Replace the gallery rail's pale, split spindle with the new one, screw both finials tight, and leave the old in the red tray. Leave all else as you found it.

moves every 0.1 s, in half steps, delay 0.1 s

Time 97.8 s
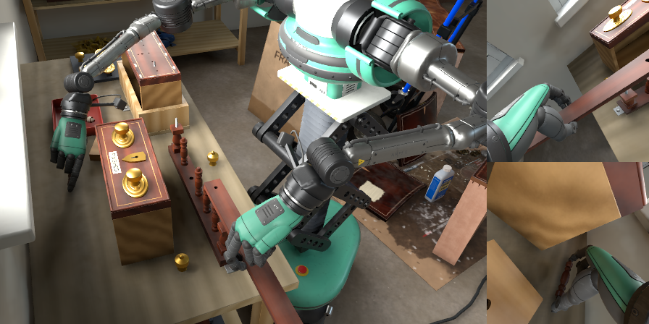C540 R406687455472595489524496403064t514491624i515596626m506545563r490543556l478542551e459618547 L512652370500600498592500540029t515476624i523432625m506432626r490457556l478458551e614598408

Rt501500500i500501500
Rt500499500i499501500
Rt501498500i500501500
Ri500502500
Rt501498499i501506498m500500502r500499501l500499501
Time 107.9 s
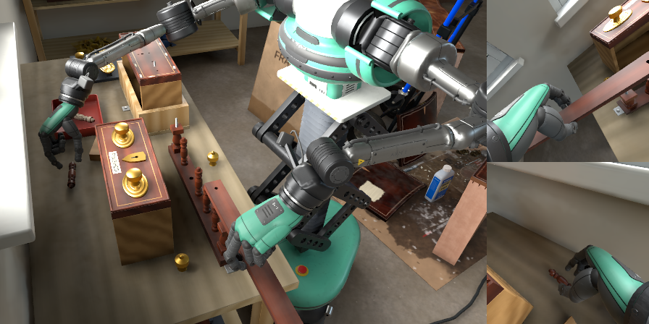C540 R404678457529588463417504445017t515524624i516569625m506544574r490540566l479539559e460630558 L512652370500600498592500540029t515476624i523432625m506433625r490457556l478458551e614598408

R500496500e487460505
Re488460502
Re488460500
Re492462498
Re493462495
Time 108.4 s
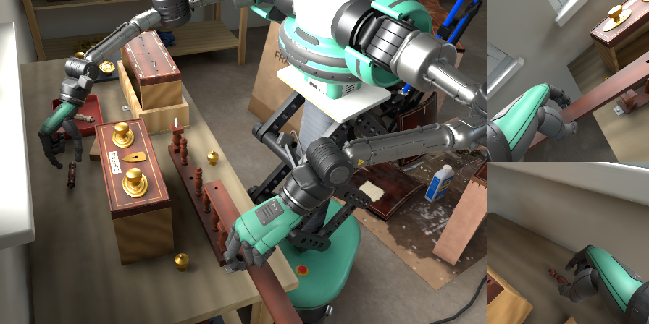C540 R404678457529588463417504445017t515524624i516569625m506544574r490540566l479539559e457620559 L512652370500600498592500540029t515476624i523432625m506433625r490457556l478458551e614598408

Re495462491
Re497464490
Re497468490
hold
hold
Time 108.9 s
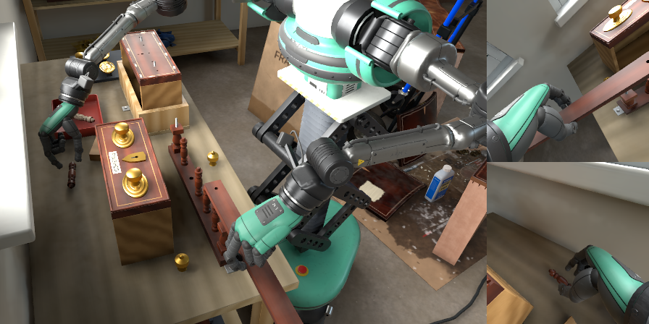C540 R404678457529588463417504445017t515524624i516569625m506544574r490540566l479539559e455610557 L512653370500600498592500540029t515476624i523432625m506433625r490457556l478458551e614598408

hold
hold
hold
R502500499503510501500
R503502498507518501500
R503500496510522501500
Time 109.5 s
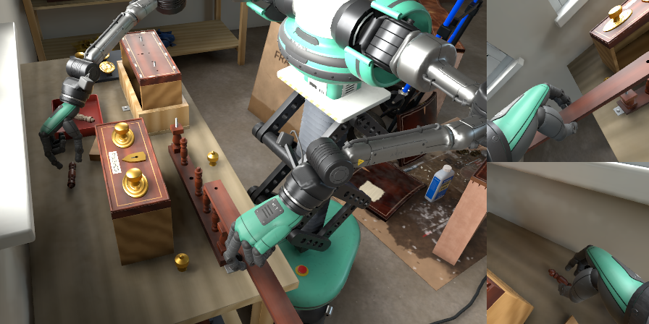C540 R404678457527589463414505449017t515524624i516569625m506544574r490540566l479539559e455608556 L512652370500600498592500540029t515476624i523432625m506433625r490457556l478458551e614598408

R503502498511522503500
R502500499510522501500
R502502499510522501500
R502502499512522500500e505494481
R501500497509522500500
